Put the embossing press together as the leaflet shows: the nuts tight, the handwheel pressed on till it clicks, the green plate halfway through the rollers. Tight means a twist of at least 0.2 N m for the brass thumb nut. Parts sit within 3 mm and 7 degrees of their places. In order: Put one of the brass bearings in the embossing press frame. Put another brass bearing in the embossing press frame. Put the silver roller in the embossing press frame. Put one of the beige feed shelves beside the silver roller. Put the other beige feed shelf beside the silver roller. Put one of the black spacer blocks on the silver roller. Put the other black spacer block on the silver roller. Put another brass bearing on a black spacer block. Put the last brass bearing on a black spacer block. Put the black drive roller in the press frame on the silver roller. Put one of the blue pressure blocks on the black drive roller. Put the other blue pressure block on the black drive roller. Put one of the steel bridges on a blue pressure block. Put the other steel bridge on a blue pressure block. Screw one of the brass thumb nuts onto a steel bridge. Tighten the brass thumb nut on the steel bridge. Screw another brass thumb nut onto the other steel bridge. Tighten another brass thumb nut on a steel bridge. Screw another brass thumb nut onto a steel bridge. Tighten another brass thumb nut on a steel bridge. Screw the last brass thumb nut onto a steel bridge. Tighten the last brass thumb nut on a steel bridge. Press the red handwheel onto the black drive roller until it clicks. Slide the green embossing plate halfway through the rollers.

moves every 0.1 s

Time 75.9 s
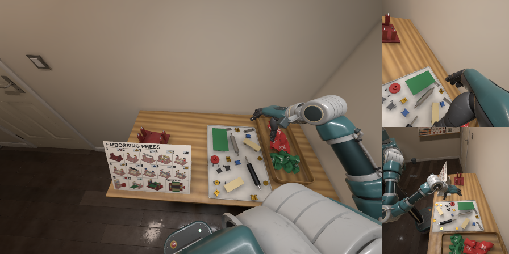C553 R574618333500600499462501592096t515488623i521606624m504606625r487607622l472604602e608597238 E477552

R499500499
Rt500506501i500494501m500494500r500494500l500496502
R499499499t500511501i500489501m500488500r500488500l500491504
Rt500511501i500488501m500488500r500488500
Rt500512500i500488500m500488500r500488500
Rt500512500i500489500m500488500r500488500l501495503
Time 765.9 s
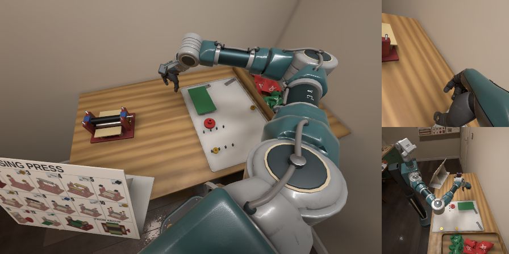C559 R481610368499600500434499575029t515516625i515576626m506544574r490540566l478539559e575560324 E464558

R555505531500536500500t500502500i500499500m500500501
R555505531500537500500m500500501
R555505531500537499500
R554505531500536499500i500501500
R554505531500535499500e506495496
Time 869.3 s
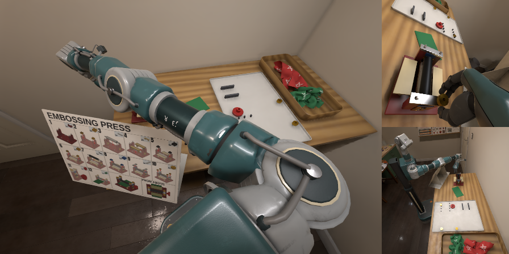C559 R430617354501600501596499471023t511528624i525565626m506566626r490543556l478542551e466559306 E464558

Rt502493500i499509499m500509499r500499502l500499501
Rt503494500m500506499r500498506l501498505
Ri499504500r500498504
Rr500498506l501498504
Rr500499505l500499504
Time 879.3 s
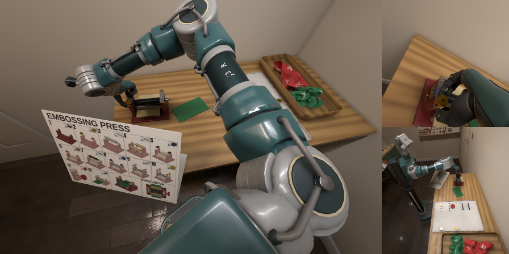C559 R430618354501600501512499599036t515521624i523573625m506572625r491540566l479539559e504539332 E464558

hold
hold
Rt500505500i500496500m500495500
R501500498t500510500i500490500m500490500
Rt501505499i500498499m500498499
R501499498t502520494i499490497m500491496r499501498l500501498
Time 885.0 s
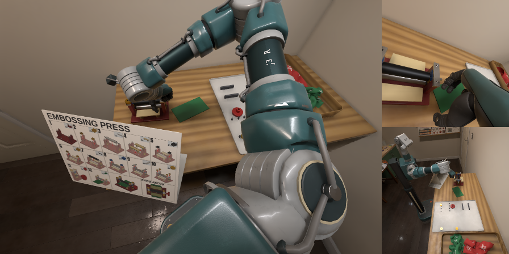C559 R470614344500600501526499597051t515514624i524580625m506579625r490540566l479539559e533530334 E464558

R538505488500461499500e580523494
R538505489500461500500e588533484
R537505490500460500500e591535472
R538505490500460500500e588534459
R537505490500460500500e582533448
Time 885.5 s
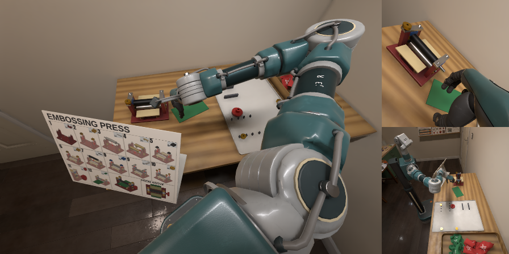C559 R489617338501600499456501590051t515514624i524580625m506579625r490540566l479539559e576545323 E464558

R535505491501462500500e569530444
R532505492500465500500
R530504493500467500500
R529504493500468500500e531511458
R529505493500469500500
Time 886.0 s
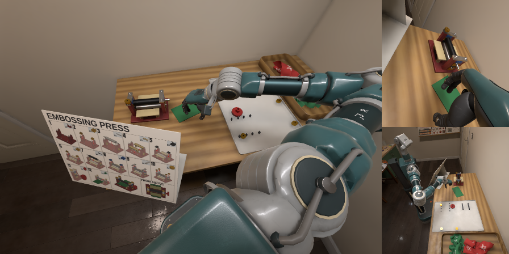C559 R505619334501600500413501549051t515514624i524580625m506579625r490540566l479539559e602556298 E464558

R529504493500469500500
R529504493500469500500
R530504492500468500500
R532505490500465500500e506505486
R536505489500462500500e504506490
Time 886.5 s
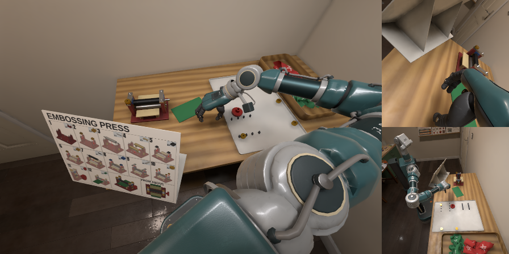C559 R522622330500600500400500493051t515514624i524580625m506579625r490540566l479539559e608557286 E464558

R539506489500460500500e502506494
R542507489500459499500
R544507488500459499500
R547508487499459499500
R550509487499460499500
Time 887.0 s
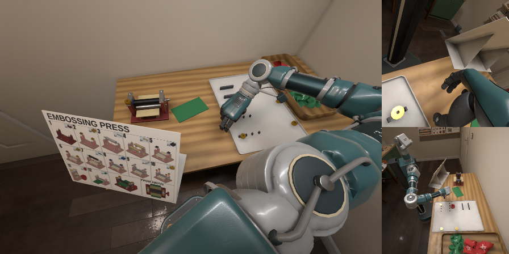C559 R544626324499600500429499429051t515514624i524580625m506579625r490540566l479539559e609559284 E464558

R549511488500462499500e501499498
R542515489500469498500e500501499
R531516492500478498500
R516511495500489498500
hold
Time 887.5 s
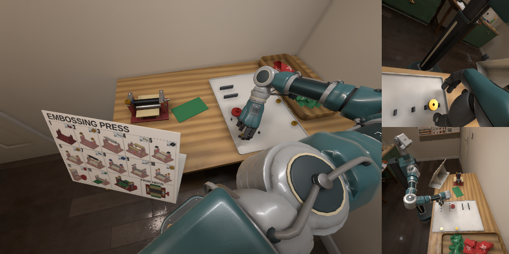C559 R560632320499600500462499408051t515514624i524580625m506579625r490540566l479539559e609558282 E464558

hold
hold
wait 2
R499500500
hold
hold
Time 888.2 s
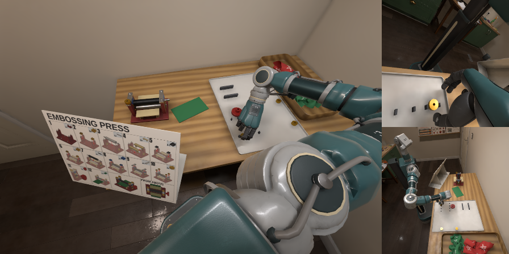C559 R560632320500600499462500408051t515514624i524580625m506579625r490540566l479539559e609558283 E464558

R499501499i500499500m500499500
R499509499500499500500t500505500i500495500m500495500
R499517500
R499521501t500505500i500495500m500495500
R499519500t500504500i500495500m500495500
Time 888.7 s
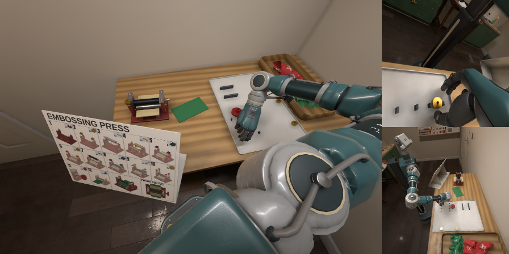C559 R560638321500600499463499407041t515518624i524575625m506574625r490540566l479539559e608558286 E464558

R499515499500500500500t500504500i500495500m500495500
R499510499t499504500i500495500m500495500
Rt499504500i500495500m500495500
Rt500504500i500495500m500495500
R500500499t500504500i500495500m500495500
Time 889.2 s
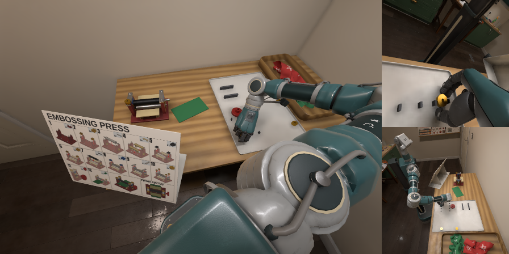C559 R560643321500600499463499407027t515524624i524567625m506566625r490540566l479539559e607557288 E464558

Rt500504500i500495500m500495500
Rt500504500i500495500m500495500
Rt500505500i500494500m500499500
Rt500504499i499498499m500498499
Rt501510497i499496498m500495497r500500498l500501498
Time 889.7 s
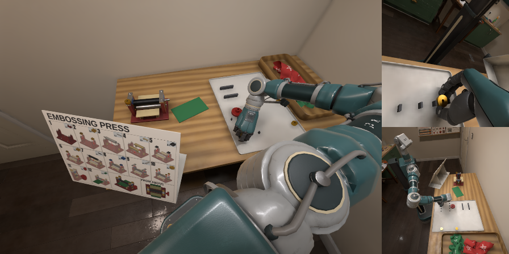C559 R560643321500600499463499407020t515527625i524562626m506563626r490540566l479539559e607557288 E464558

R499497500t502516495i498493497m499491496r500500497l501500497
R497482500t502516495i499492497l501501497
R491467502500502500500t501513496r500500497l501501497e504504491
R473466509500505500500t501514496i499491497m500491497r500500497
R453474516500508500500t501515495i498490497l500500498
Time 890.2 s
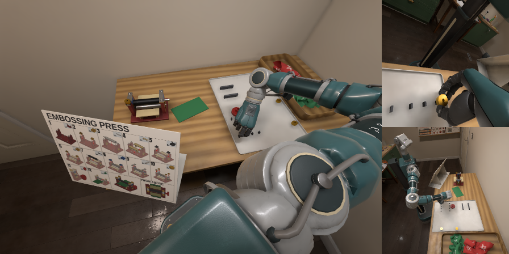C559 R555633323500600499459499409017t515529624i525562625m505560625r490540561l479540555e607558287 E464558

R441481521500510499500t501513497i498492498m500495498r500500497l500500498
R438484522500511500500t501511497i498493498l500500498
R439485522500512500500t501513497i498492498r500501497l500501498
R439485521500513500500t502515495i498491497m500494497l500501498
R439485521500514501500t502516495
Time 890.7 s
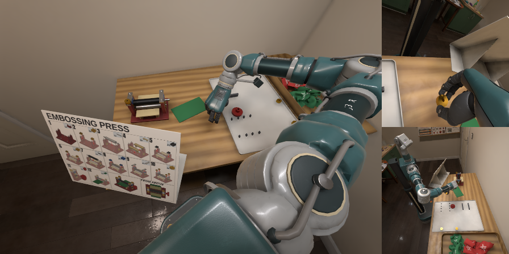C559 R525624334502600499442500418017t515529624i524562625m505560625r490541557l479541552e594553308 E464558

R439485521501514501500r499501499l500501499e467488533
R439484522501514501500e464487531
R439484521501514501500e461488530
R439485521500514500500i498490497r500501499e460490527
R440485521500513500500e457489525
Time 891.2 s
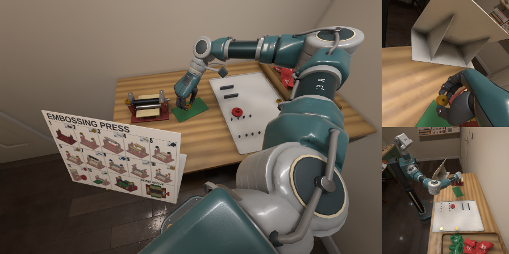C559 R494617346501600499424500435017t515530624i524562625m505560625r490542556l478542551e575547324 E464558

R440486522501511501500e454489523
R443488521501510501500
R452495517501508501500
R465503512501505500500
R481505506501503500500
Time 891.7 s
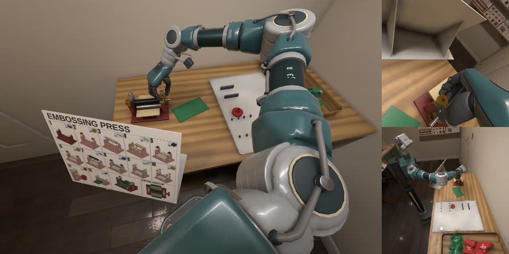C559 R468613356501600499415501447017t515530624i524562626m505561625r490542556l478542551e555544333 E464558

hold
R500500499t500510498i498492498m501496499r500501500
hold
hold
R500501500t501512497i499493497
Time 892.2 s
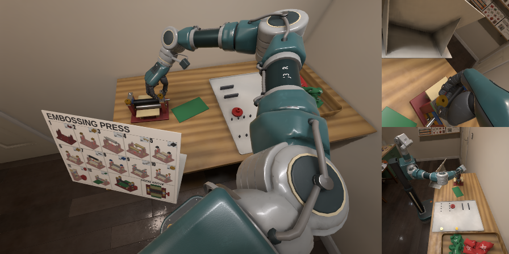C559 R466614357501600500414501448018t514529624i524561626m506561625r490543556l478542551e553544334 E464558

R501503501500500501500
R501504500
R501504499
R500506498
R500507499
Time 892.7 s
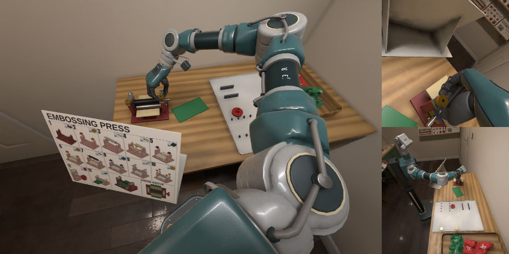C559 R467616358500600500414500448017t514529624i524561625m506561625r490543556l478542551e553546334 E464558

R500505499t503512497
hold
Ri498492498
Rt502511497
Rt501508498i498494499m500497499
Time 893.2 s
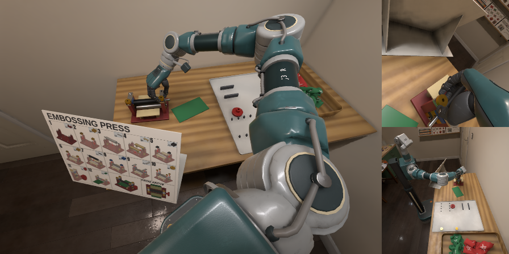C559 R467618358500600500415500448017t515529624i525562625m506561625r490543556l478542551e553547334 E464558

R500500498501500499500t500503499i499498499m500499499
R500501498t500499500i500500499m500501500
Rt500499500i500501499m500501500
R499501497t500498500i500502500m500502500
R497500496t500498500i500502500m500502500
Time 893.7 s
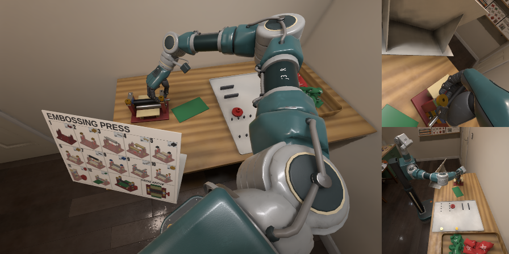C559 R467618358501600500415501448021t514527624i525564625m506563625r490543556l478542551e553546334 E464558

R496499496t500494500i500506500m500507500r500499501l500499501
R494499495t501491500i500508500m500510500r500500503l500500503
R494499494t501492500m500508500r500498506l500498505e495496501
R496499490i499504500r500499503l500499503e499497500
R499499486r500497504l501498505e503497499
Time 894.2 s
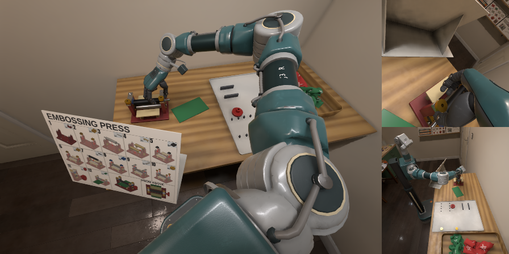C559 R464618355501600500415501448042t515515624i524572625m506573625r490541561l478540555e552545334 E464558

R498500484r500498504l501499503e503498499
R494499486t501504500l501499503e500500500
R489499491t500505499r500500502e493502502
R487499495t499506499r500501501l500500501
R487499501t498508499r500501501
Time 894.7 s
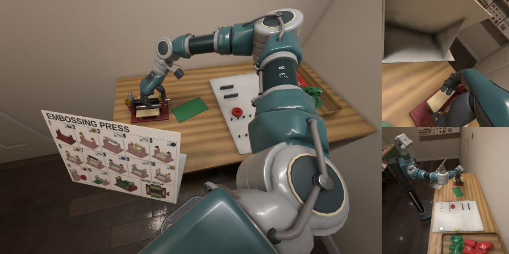C559 R461618350501600500414501448044t519514624i524573625m506573625r490540565l479539559e550544335 E464558

R488499506t496508499
R491499510t492507500
R495500514t490503500
R501501514t490498501
R507501512t492494501
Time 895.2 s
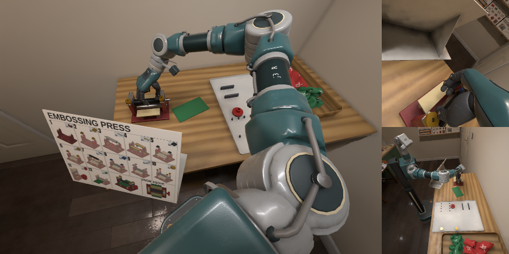C559 R458618355501600500414501448031t514528623i524573625m506573625r490540566l479539559e546546336 E464558

R512500507t495492501
R514500503t499491501
R514500498t502490501
R513500493t505491501e512498497
R509500488t507494501e510495497
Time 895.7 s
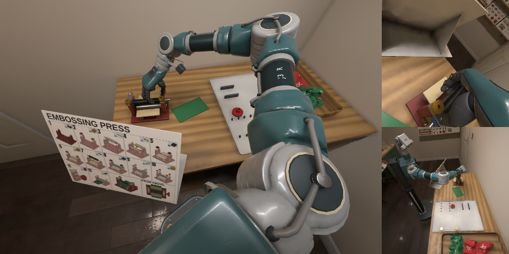C559 R463618356501600501415501448042t508516624i524573625m506573625r490540566l479539559e551546334 E464558

R504499486t508499501e507497498
R498499486t506502500
R494500488t504504500
R490500492t502505500
R488500496t500506500
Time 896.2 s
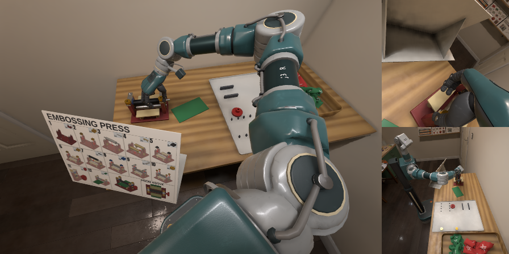C559 R462619350501600500415501448044t518514625i524573625m506573625r490540566l479539559e551545334 E464558

R487499501t498506499
R488499505t496507499
R491499509t493506499
R496500513t490503500
R502500514t490499500
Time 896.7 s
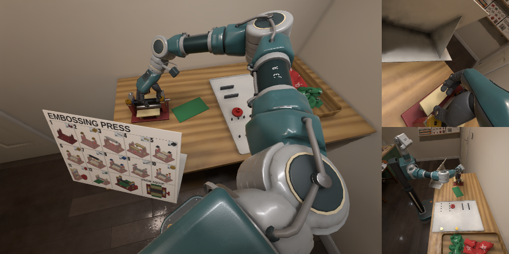C559 R458618353501600500414501448032t519526623i524573625m506573625r490540566l479539559e547546336 E464558

R508501512t491495500
R512501508t494492501
R514500504t497489501e508498498
R514500498t501488502
R513500492t504490501
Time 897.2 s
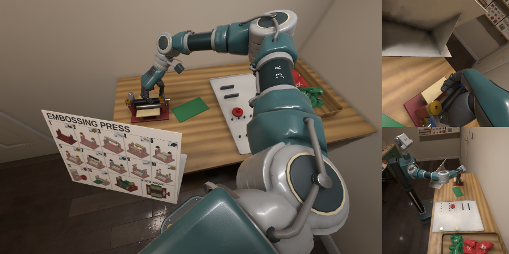C559 R462618357501600501415501448038t507520624i524573625m506573625r490540566l479539559e549545335 E464558

R509500488t507494501
R504499486t507499501
R498499487t506502500
R494500488t504504500
R490500491t502506500
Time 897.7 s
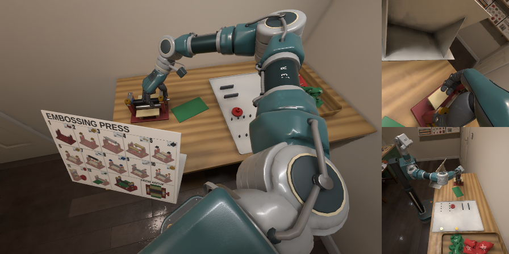C559 R463618351501600500415501448045t517513625i524573625m506573625r490540566l479539559e552545334 E464558

R488500495t500506500
R491499498t498507499
R496499499t496507499
Rt494506499
Rt493504500
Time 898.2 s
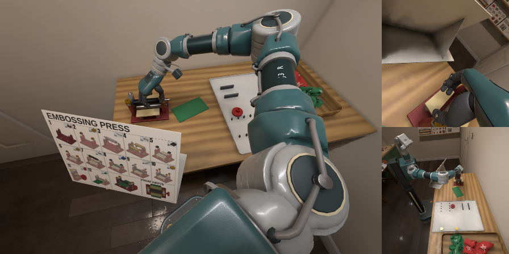C559 R460618350501600500414501448038t520520624i524573625m506573625r490540566l479539559e550545335 E464558

Rt493503500
R498499501t493501500
R494499504t493500499
R492499507t493498499
R494500511t492497500
